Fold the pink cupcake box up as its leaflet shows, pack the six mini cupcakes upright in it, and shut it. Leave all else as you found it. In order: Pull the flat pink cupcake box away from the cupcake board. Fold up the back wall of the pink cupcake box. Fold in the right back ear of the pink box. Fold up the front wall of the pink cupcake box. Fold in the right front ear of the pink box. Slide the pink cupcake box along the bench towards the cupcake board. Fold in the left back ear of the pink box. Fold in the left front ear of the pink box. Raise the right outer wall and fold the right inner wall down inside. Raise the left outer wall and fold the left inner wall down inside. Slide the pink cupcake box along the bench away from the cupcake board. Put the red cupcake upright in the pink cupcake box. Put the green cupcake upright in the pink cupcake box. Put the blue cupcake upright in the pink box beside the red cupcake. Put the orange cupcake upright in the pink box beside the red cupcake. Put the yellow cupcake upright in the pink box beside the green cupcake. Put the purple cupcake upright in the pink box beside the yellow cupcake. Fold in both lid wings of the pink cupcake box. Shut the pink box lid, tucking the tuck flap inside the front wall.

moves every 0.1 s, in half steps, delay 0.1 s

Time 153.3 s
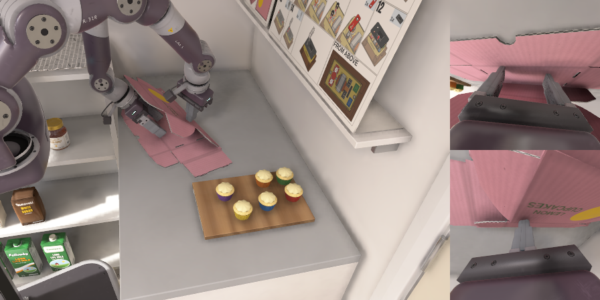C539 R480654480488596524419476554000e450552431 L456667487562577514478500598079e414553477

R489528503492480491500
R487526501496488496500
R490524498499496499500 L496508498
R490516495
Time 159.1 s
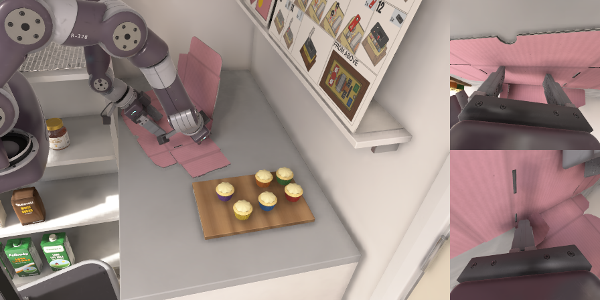C539 R486664478515572568434455561000e451562419 L456667487562577514479500598080e413554477

R495498538476486489500
R498500524483492494500
hold
hold
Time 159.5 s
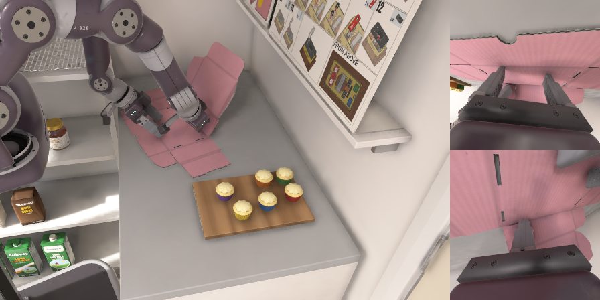C539 R485664485515580558426471560000e449560426 L456667487562577514479500598080e413553477

hold
hold
hold
R501500499
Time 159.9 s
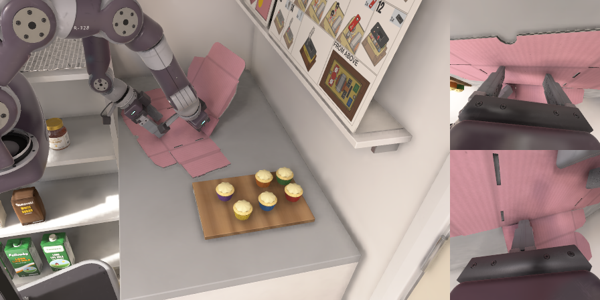C539 R485664485515581557425471560000e449560426 L456667487562577514479500598080e413554477

hold
hold
hold
R482470473
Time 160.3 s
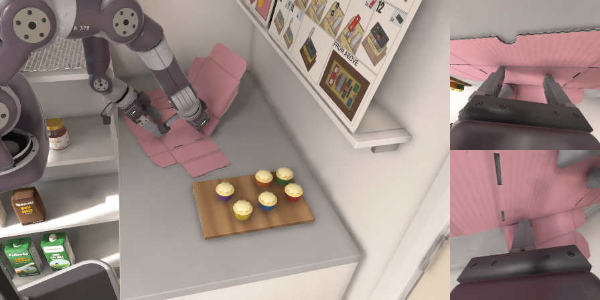C539 R485664485515581557426471560000e449560426 L456667487563577514479500598080e413554477

R463442447501502501500 L500506503498498504487
R444444438503506506500 L512478516498496507500
R427464440505508511500 L527446532497494511487
R415480445508512514500 L539426538497492511500
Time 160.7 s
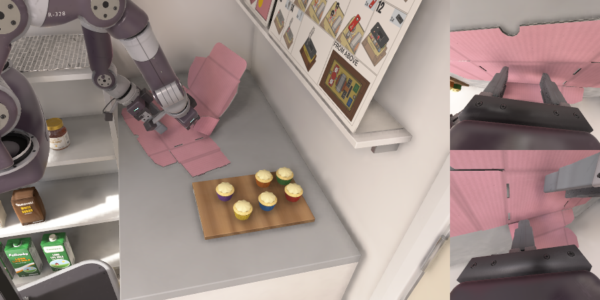C539 R476655474514580558428468562000e443550419 L458664489559579514477500597054e413551477

R405492449511514517500 L544428538497492511487
R399506460512514519500e468490486 L556434533497496511500e490472504
R399516472512514519500e472502499 L564440533497498511486
R399522480512516516500e463516502 L568444534497496511500
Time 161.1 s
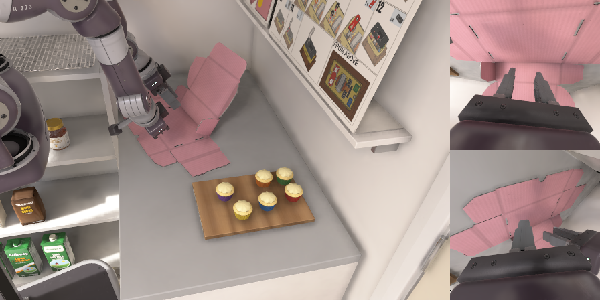C539 R456654464511577563440455566000e434544412 L469650497552584515473500596028e408539479

R400528487512514516500e463526510 L568446532497496511487
R414546502510510513500 L567444530495498510500
R436558517507506507500 L566444532497498511486
R463540516e489542532 L566446532497498511500
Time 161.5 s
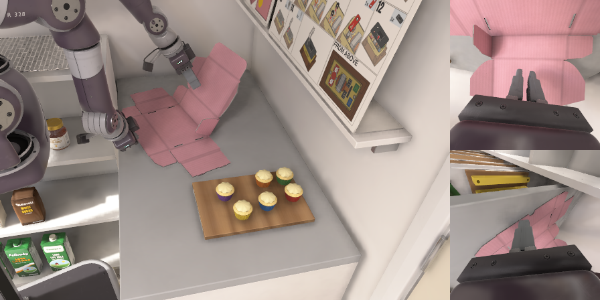C539 R437662463510573568451445567000e426550414 L484638504544589513471500596000e410538481

R486514505501500501500 L566452532497498508500
L556482527498498504500
L543516522
L538534519501498499500
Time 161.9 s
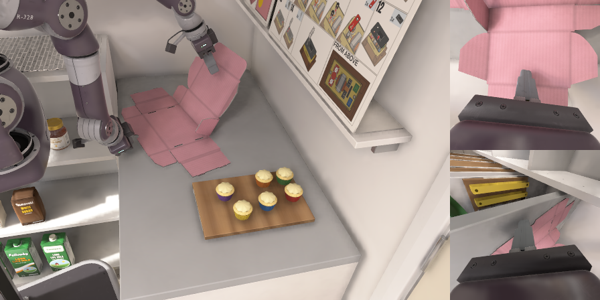C539 R435666465510572568452444567000e424555418 L498632511538592512469500595000e417543484

L535540519
L533544518
L528542515
L517526509
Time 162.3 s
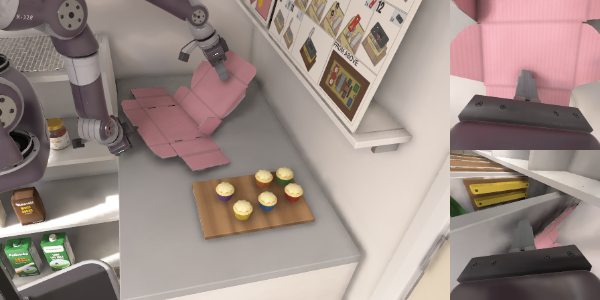C539 R434666465510572568452443567000e424555418 L506640516538592513468500595000e423557487

L504510502
hold
L494498497500498500500
hold
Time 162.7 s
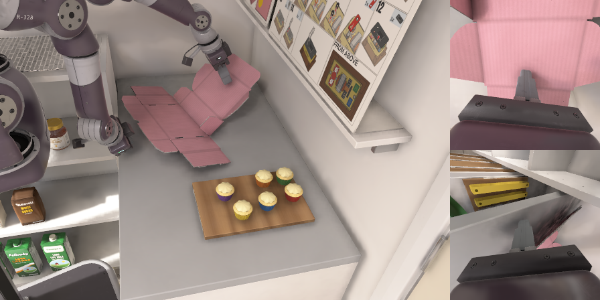C539 R434666465510572568452443567000e424555418 L507643517539591513468500595000e424562488

L499500499
R501500501
R517500512
R533498521
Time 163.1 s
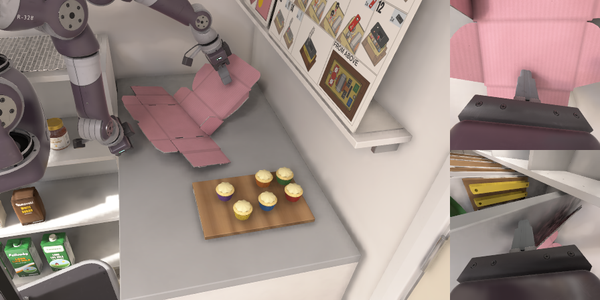C539 R435666465510572568452443567000e425555419 L507643517538591513467500595000e425562488

R540498525
R539498524500498500500 L493496498500500500513
R524498513 L464484488498498504500
L431474477497496508527
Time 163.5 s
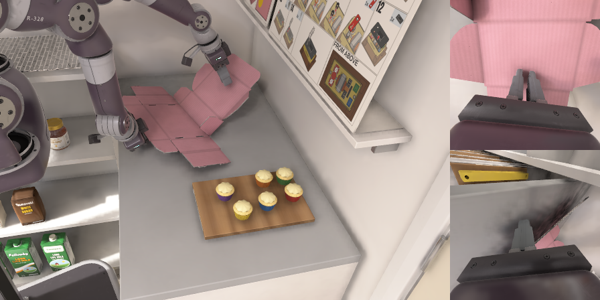C539 R444666471509572568452443567000e429556419 L506643516538592513467500594013e424561488

L412490468494494514500
L405514463492492518526
L406532462492490521500
L410540464491490522515
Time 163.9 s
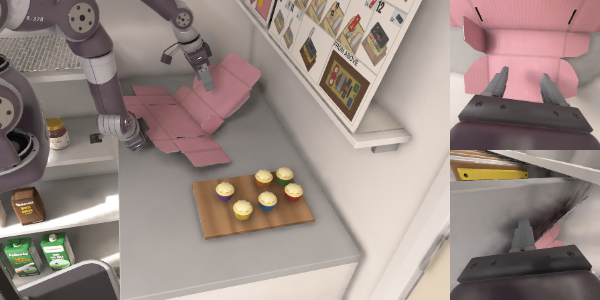C539 R444666470509572568451443567000e430556419 L487642509528595511463500593066e418547485

L419552469491486522500
L429566474491484520506
L443580480493486515500
L461582488494490511500
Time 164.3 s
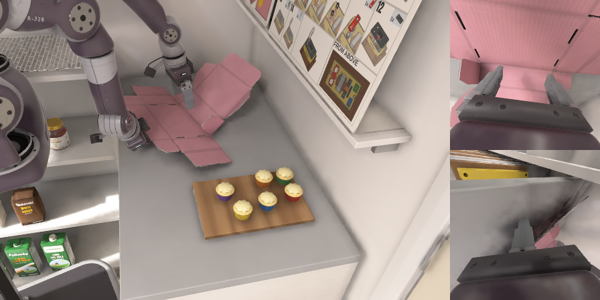C539 R444666471509572568452443567000e430556419 L471655503513599507453500588087e417547484

L480562494
L493538498
L499522499
L496522498500500500500
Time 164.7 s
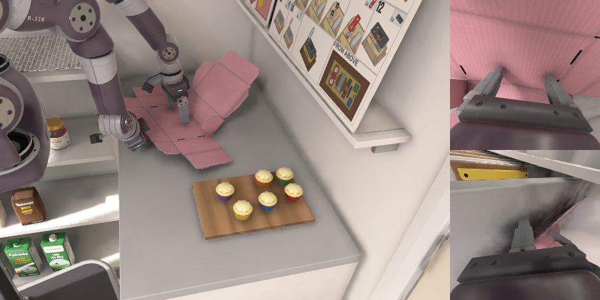C539 R444666470509573568452443567000e430556419 L468667502509599505450500587087e420555485

L496522498
L497524500
L497520500
hold
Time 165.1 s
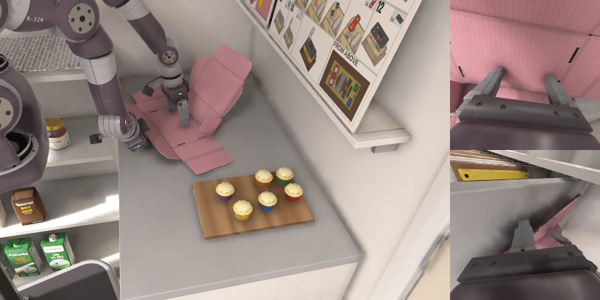C539 R444666470509573568452443567000e430557420 L468669502509599506450500586087e421557485

hold
R503496503493488493500
R507498502486476485500
R511498503485470484500
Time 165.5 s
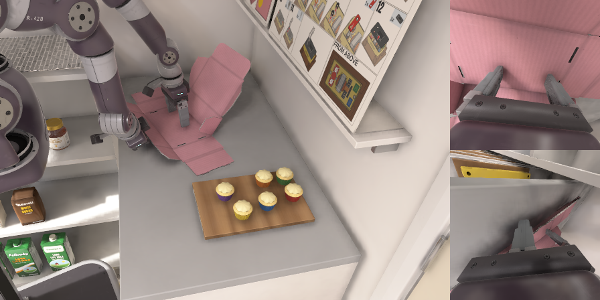C539 R444666470508575566446448566000e430556420 L468669502509599506450499586087e421558485

R513498505485470484500 L496512498
R513498505485470484500
R513498505485470484500
R513496505485470484500
